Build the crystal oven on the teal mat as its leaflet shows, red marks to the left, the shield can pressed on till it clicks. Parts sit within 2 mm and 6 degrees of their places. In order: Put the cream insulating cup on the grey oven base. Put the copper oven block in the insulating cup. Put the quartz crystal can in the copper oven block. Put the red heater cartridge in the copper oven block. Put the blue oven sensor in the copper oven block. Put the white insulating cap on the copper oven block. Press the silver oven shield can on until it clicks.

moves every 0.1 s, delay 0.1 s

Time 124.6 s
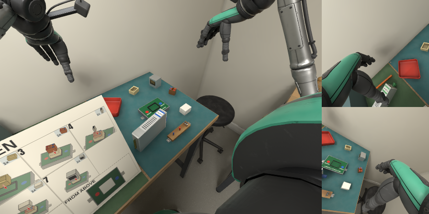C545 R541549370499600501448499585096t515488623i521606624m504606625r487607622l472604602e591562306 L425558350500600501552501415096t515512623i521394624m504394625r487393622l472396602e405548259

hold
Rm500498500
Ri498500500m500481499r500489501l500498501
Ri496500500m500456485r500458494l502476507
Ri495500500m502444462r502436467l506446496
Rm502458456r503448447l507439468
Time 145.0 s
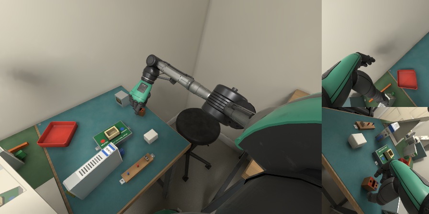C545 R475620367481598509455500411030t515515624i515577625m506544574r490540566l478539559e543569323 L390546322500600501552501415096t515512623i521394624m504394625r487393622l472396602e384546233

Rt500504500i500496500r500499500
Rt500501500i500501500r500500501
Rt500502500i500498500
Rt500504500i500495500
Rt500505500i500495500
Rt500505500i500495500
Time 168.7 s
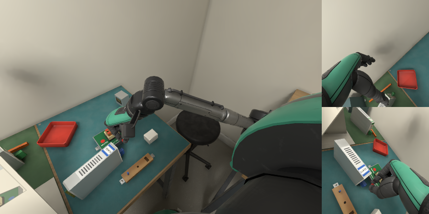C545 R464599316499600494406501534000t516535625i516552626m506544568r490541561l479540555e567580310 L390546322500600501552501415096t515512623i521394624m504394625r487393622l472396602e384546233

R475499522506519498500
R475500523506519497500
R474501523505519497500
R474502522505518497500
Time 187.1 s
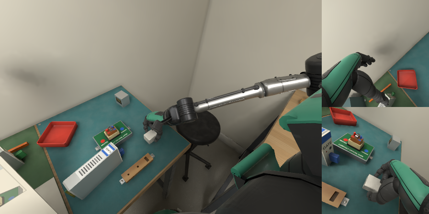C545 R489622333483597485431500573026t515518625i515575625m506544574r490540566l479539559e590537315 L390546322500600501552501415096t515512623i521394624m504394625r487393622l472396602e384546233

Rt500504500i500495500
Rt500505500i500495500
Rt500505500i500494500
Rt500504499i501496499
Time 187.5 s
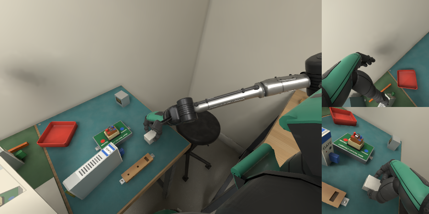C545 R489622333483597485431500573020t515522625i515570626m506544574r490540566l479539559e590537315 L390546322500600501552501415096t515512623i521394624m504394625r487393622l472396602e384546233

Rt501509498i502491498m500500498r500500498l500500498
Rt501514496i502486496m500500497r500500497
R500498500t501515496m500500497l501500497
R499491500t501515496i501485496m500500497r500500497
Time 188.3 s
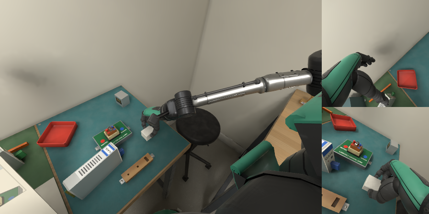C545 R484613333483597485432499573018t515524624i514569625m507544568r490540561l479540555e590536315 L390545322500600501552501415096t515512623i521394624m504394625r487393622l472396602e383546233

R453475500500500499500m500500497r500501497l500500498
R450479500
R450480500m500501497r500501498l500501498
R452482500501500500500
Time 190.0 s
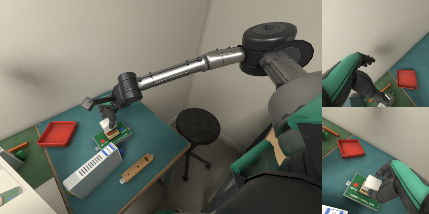C545 R449602332485598485431500572018t515524624i514569625m507545563r490542556l478542551e556532331 L390546322500600501552501415096t515512623i521394624m504394625r487393622l472396602e384546233

R500506500
R500506500
R500506500
R500505500
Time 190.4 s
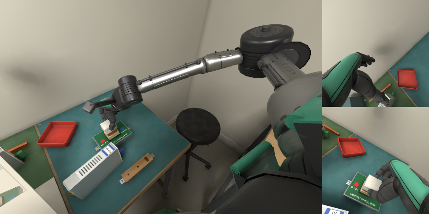C545 R449604332485598485430500572018t515524624i514569625m507545563r490542556l478542551e556533331 L390546322500600501552501415096t515512623i521394624m504394625r487393622l472396602e384546233

R500505500
R500505500
R500506499
R500506499e498501500
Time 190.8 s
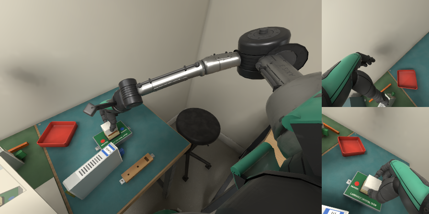C545 R449606332485598485430500572018t515524624i514569625m507545563r490542556l478542551e555534331 L390546322500600501552501415096t515512623i521394624m504394625r487393622l472396602e384546233

R500505499e498500500
R500505500e498501500
R501505500e499503500
R500503500e499502500
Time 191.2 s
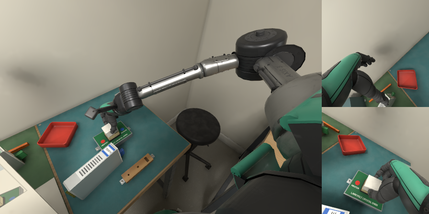C545 R449609332485598485430500572018t515524624i514569625m507545563r490542556l478542551e554535331 L389546322500600501552501415096t515512623i521394624m504394625r487393622l472396602e383546233

R500501500e499501500
Re499500500
hold
Rt500511498i502489498r500501500
Rt500504499i501496499r500501500
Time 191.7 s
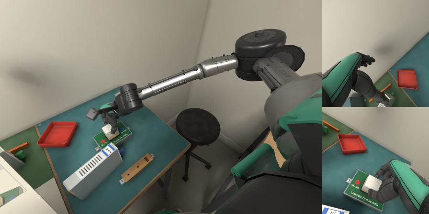C545 R449610332485598485430500572020t515523624i515570625m507545563r490543556l478542551e554536331 L389546322500600501552501415096t515512623i521394624m504394625r487393622l472396602e383546233

R500499500t500499500i500501500r500499500
Rt500499500i500501500r500499500
Rt500498500i500502500
Rt500498500i500502500
Rt500494500i500505500m500500502r500500501l500499501
Rt500490500i500510500m500499506r500498503l500500503
R500499500t500486500i500515500r500499506l501498505
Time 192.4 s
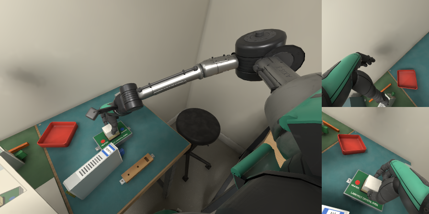C545 R449610332485598485430500572029t515516625i514576625m507544565r490541558l478541552e555536331 L389546322500600501552501415096t515512623i521394624m504394625r487393622l472396602e384546233

R500492500t500487500i500514500m500500506r500499504l500499503
R500484503501500499500m500500506r500500503l501498504
R500478517502499498500r500500502l500499504
R500478531503497497500r500500502l501499503
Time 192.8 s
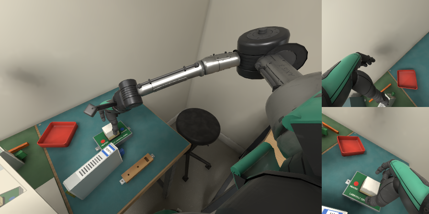C545 R449605335486598486430500572048t515504625i514590625m507544573r490540562l479539557e555533331 L389546322500600501552501415096t515512623i521394624m504394625r487393622l472396602e384546233

R500486544504497496500r500500502e498486500
R501496550504497496500r500500502l500500501e493491501
R501503553504497496500m500500501r500500502l500500501e489497502
R501505553504497496500e487501502
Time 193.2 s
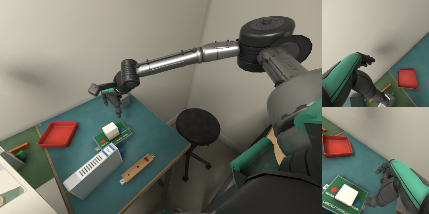C545 R449601352491599491427500569049t515503625i514590625m507544574r490540565l479539559e554529332 L389546322500600501552501415096t515512623i521394624m504394625r487393622l472396602e384546233

R500504553504497497500e484503502
R500503552505497497500e484503501
R502507550505498496500
R501508547505498496500
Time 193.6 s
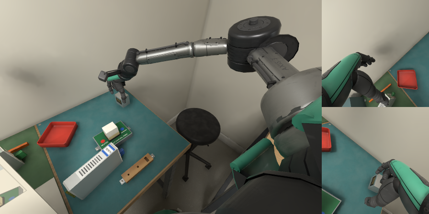C545 R450603373497600496424500565049t515503625i514590625m507544574r490540566l479539560e548530332 L390546322500600501552501415096t515512623i521394624m504394625r487393622l472396602e383546233

R500510535
R500511521502499499500
R501508508
R501503502
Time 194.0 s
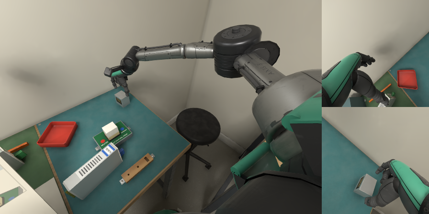C545 R450607386500600499423500564049t515503625i514590625m507544574r490540566l479539560e540535332 L390546322500600501552501415096t515512623i521394624m504394625r487393622l472396602e384546233

R501500500501500500500
hold
R500501499
R498509499500499500500
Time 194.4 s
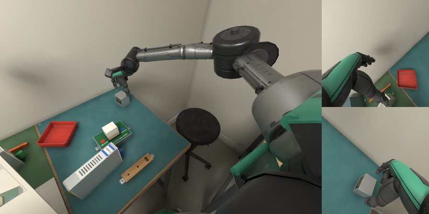C545 R450607386500600500423500564049t515503625i514590625m507544574r490540566l479539560e540535332 L390546322500600501552501415096t515512623i521394624m504394625r487393622l472396602e384546233

R498517498499499501500
R498519498499499501500
R499514499
hold
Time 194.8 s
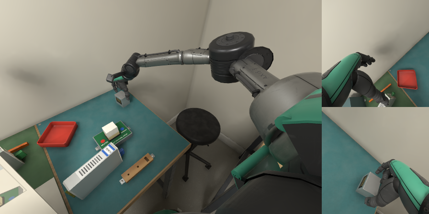C545 R449614386499600499422500563049t515503625i514590625m507544574r490540566l479539560e539538332 L390546322500600501552501415096t515512623i521394624m504394625r487393622l472396602e384546233

R500502499
hold
hold
Rt501502500i501497500
Rt501504500i501495500
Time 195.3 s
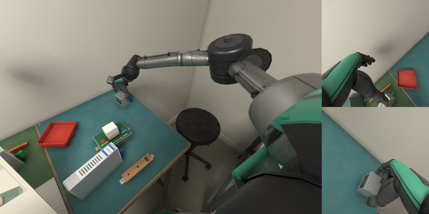C545 R449615386499600499422500563049t515503625i514590625m507544574r490540566l479539560e539539332 L390546322500600501552501415096t515512623i521394624m504394625r487393622l472396602e384546233

Rt500504500
Rt500504500i500495500
Rt500504500i500495500
Rt500504500i500495500
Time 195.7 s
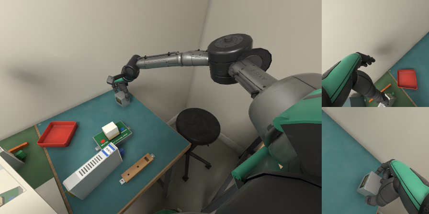C545 R449615386499600499422500563041t515508624i515584625m507544574r490540566l479539560e539539332 L390546322500600501552501415096t515512623i521394624m504394625r487393622l472396602e384546233

Rt500504500i500495500
Rt500504500i500495500
Ri500495500
Rt500505500i500494500
Rt501521497i502480496m500500497r500500498l500501498
Rt503535492i504467490r500500497l501500497
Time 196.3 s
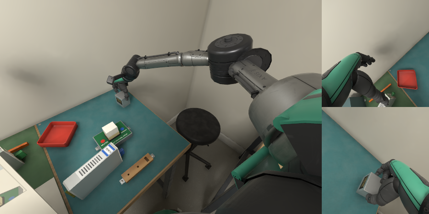C545 R449615386499600499422500563034t515512625i515578626m507544574r490540566l479539560e539539332 L390546322500600501552501415096t515512623i521394624m504394625r487393622l472396602e384546233

R500498500t504540489i505462487m500500497l501500497
R500492500500497500500t504541487i505461486m500500497r500500497l501501497
R500485500500494500500t504541488m500500497r500500497l501501497e502493501
R500478498500489500500m500500497
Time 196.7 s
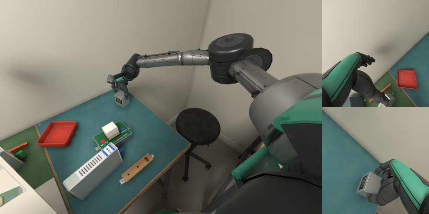C545 R449613386499600499421500561031t514514624i517577625m507544570r490540562l479540556e539539332 L390546322500600501552501415096t515512623i521394624m504394625r487393622l472396602e384546233

R500473495500484500500m500500497r500500497l500500498
R500471490500481500500
R501474486500481500500m500500497r500501497l500500498
R500478480500481500500
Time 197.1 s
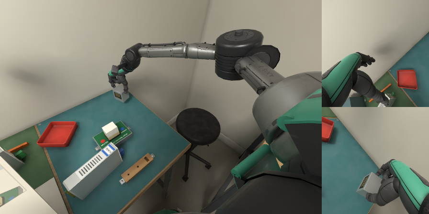C545 R449602383499600500409500542032t516513625i514577625m507544567r490540559l479540553e542536332 L390546322500600501552501415096t515512623i521394624m504394625r487393622l472396602e384546233

R500483476500481500500m500500497l500501498
R500487473499481500500
R501491472499481500500t502541487m500501498r499501499
R500494471499481500500e507499499
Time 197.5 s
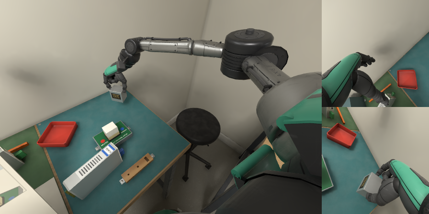C545 R450596372500600500401500513032t516514625i514577625m507544563r490541557l478541551e547536332 L390546322500600501552501415096t515512623i521394624m504394625r487393622l472396602e384546233

R500495471499481500500
R500494470499480500500r500502499l500501499
R501494470500480500500
R501494471500481500500
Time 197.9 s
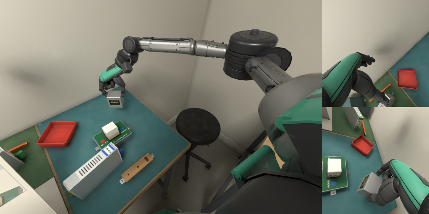C545 R450594360500600500401500485032t515514624i514577625m507545563r490543556l478542551e549536332 L390546322500600501552501415096t515512623i521394624m504394625r487393622l472396602e384546233

R500495471499481500500
R500495470499481500500
R500494470500481500500e498498500
R501494470500481500500
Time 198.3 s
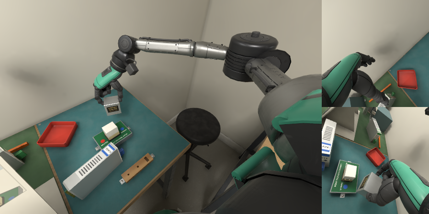C545 R450592349499600500407500462032t515514624i514577625m507545563r490543556l478542550e549537332 L390546322500600501552501415096t515512623i521394624m504394625r487393622l472396602e384546233

R500495470500481500500t501540488
R500498470499481500500
R500499472499482500500
R500503480499487500500
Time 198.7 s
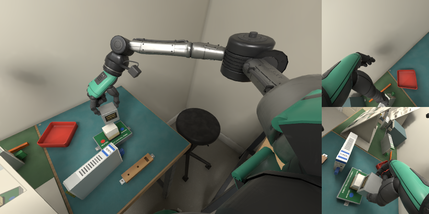C545 R450591336499600500423499437032t513514624i514577625m507545563r490543556l478542550e547537332 L390546322500600501552501415096t515512623i521394624m504394625r487393622l472396602e384546233

R501507489500492500500
R501506495
hold
hold
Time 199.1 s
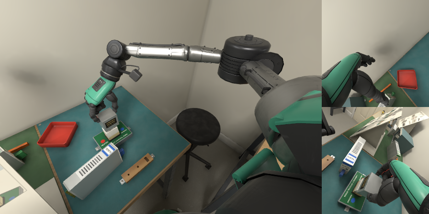C545 R450593333499600500428499431032t513514624i514577625m507545563r490543556l478542550e546539332 L390546322500600501552501415096t515512623i521394624m504394625r487393622l472396602e384546233

hold
R499501499499500499500
R498504498499501498500
R499512498499501498500
R500519499e496504500
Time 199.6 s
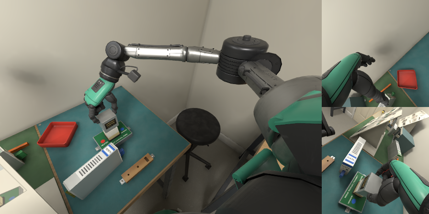C545 R450595332501600499427500432032t513514624i514577625m507545563r490543556l478542550e545540332 L390546322500600501552501415096t515512623i521394624m504394625r487393622l472396602e384546233

R500524499500500499500
R500523499
R500520499
R500514500
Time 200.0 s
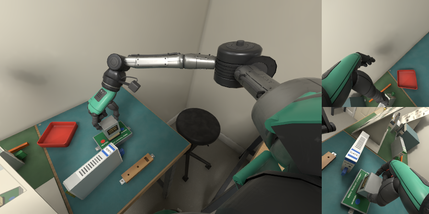C545 R450603332502600499427501432032t513514624i514577625m507545563r490543556l478542550e544542332 L390546322500600501552501415096t515512623i521394624m504394625r487393622l472396602e384546233

R500507500
hold
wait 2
R500501499
R500503499500501501500t504540488
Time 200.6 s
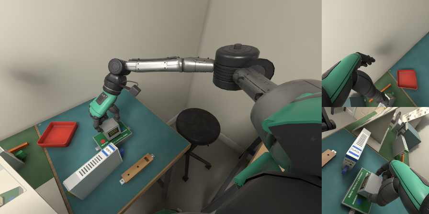C545 R449606332502600499427501432032t513514624i514577625m507545563r490543556l478542550e543544332 L390546322500600501552501415096t515512623i521394624m504394625r487393622l472396602e384546233

R501505499
R501505500
R500505500
R500506500
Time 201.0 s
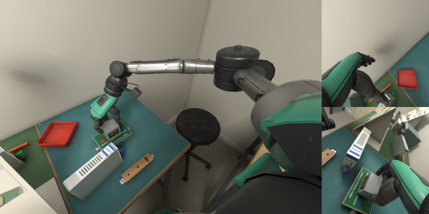C545 R450608332501600499426500432032t513514624i514577625m507545563r490543556l478542550e544545331 L389546322500600501552501415096t515512623i521394624m504394625r487393622l472396602e383546233

R500506500
R501506500
R501508500
R501509500
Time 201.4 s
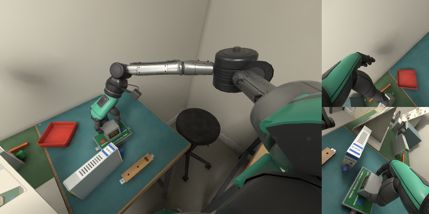C545 R449609332501600499426500433032t513514624i514577625m507545563r490543556l478542550e543545332 L389546322500600501552501415096t515512623i521394624m504394625r487393622l472396602e383546233

R501511500t505541488
R501512500
R500500501500500500500
hold
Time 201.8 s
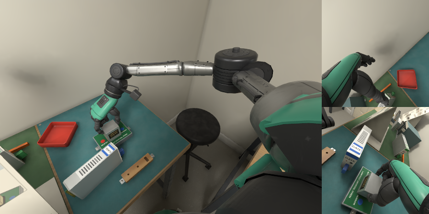C545 R449609332501600500426500433032t513514624i514577625m507545563r490543556l478542550e543546332 L389546322500600501552501415096t515512623i521394624m504394625r487393622l472396602e383546233

R500501500499500500500
hold
hold
hold
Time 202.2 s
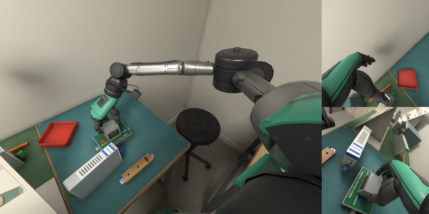C545 R449609332501600499426500432032t513514624i515577625m507545563r490543556l478542550e544546331 L389546322500600501552501415096t515512623i521394624m504394625r487393622l472396602e383546233

R501499500
R501498500
R501497500
R501496499
hold
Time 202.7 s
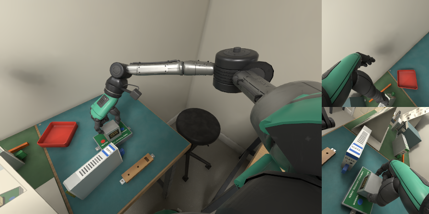C545 R450609332501600499426500432032t513514624i514577625m507545563r490543556l478542550e544545331 L390546322500600501552501415096t515512623i521394624m504394625r487393622l472396602e384546233

R500496500
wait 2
Rt503531493i504469492
R501497499t501511499i501489499
Rt500499500i500501500
Rt500499500i500501500
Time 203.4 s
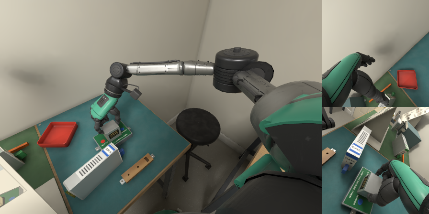C545 R449609332501600499426500432033t513513624i514578625m507545563r490543556l478542550e544546331 L390546322500600501552501415096t515512623i521394624m504394625r487393622l472396602e384546233

R500498500t500498500i500501500
Rt500498500i500501500
Rt501494500i501505500m500500502r500499501l500499501
R500499500t502492500i501512500m500499506r500499502l501497503
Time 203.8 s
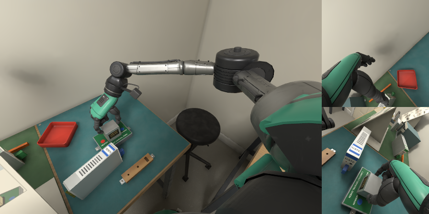C545 R449608332501600499426500433037t513511624i514580625m507545563r490543556l478542550e544545331 L390546322500600501552501415096t515512623i521394624m504394625r487393622l472396602e383546233

R501492499t502489500i501515500m500498507r500498506l500499504
R502482497i500509500m500499507r500499504l501498504
R509471490t500496500m500500505r500498506l501499505
R517463482m500500504r500499505e522481501
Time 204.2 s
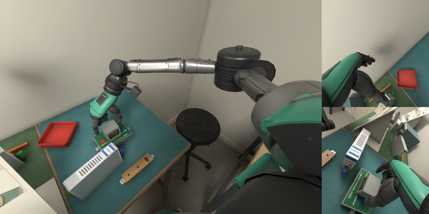C545 R450604331501600499426500433055t515499624i515594626m507543571r490541561l478539555e547543332 L390546322500600501552501415096t515512623i521394624m504394625r487393622l472396602e384546233

R523460476t500501500l500500503
R524462475
R520470479r500500501l500500501
R514479485499500499500l500500501
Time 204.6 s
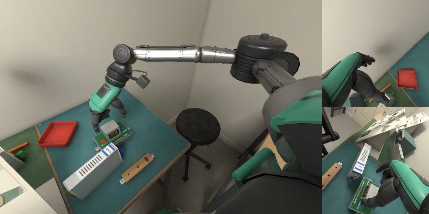C545 R458590323500600500426500433054t515500624i515594626m507543574r490540565l479539558e556537331 L389546322500600501552501415096t515512623i521394624m504394625r487393622l472396602e383546233

R507489492r500500501
hold
hold
hold
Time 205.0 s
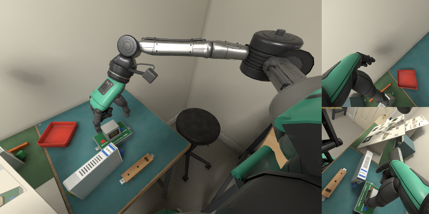C545 R461584319501600499426500433054t515500624i515594626m507543574r490540566l478539559e560535330 L390546322500600501552501415096t515512623i521394624m504394625r487393622l472396602e384546233

hold
R500500500
hold
hold
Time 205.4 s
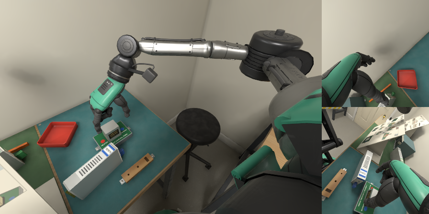C545 R461584319501600499426500433054t515500624i515594626m507543574r490540566l478539559e559535330 L390546322500600501552501415096t515512623i521394624m504394625r487393622l472396602e384546233

hold
hold
hold
hold
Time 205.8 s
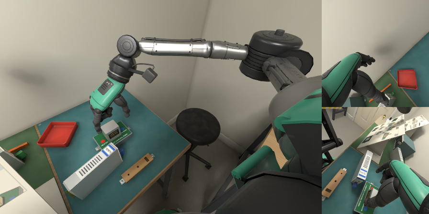C545 R461584319501600499426500433054t515500624i515594626m507543574r490540566l478539559e559535330 L390546322500600501552501415096t515512623i521394624m504394625r487393622l472396602e384546233

done
